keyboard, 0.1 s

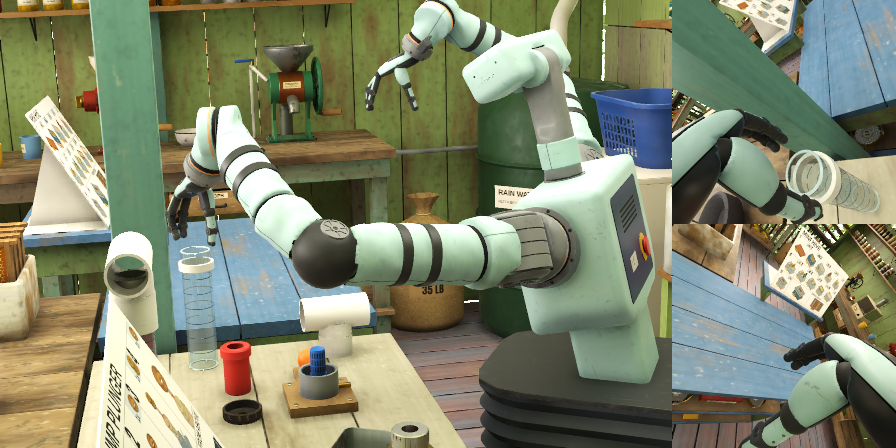R 105 239 2029, 0 100 0, -91 0 42, 81, tips 13 -10 103, 18 89 104, 3 90 105. L -241 377 1545, 0 100 0, 71 0 -70, 66, tips 13 0 104, 18 -79 105, 3 -79 105. Base. Camera 601, -1 23 97, 100 4 0

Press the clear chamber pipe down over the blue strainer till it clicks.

L> f8 x8 thumb 0 -1 0 index 0 1 0 middle 0 1 0
